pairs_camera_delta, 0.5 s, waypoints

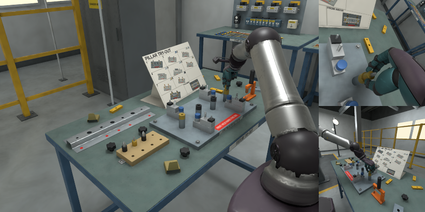R 354 -105 1305, 4 89 45, 0 -45 89, 13, tips 15 32 124, 23 60 125, 6 59 125, -10 43 56, -22 42 51. Base. Camera 591, -4 -89 -45

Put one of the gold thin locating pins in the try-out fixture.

position x=+0 y=-5 z=-3 rotation rx=-0.3 ry=+0.2 rz=+0.0 grip=-13 thumb thumb_x=+0 thumb_y=+1 thumb_z=+0 index index_x=+0 index_y=-1 index_z=-1 middle middle_x=+0 middle_y=-1 middle_z=-1 ring ring_x=+0 ring_y=+0 ring_z=+0 little little_x=+0 little_y=+0 little_z=+0 | base forward=+0 left=+0 turn_left=+0.0
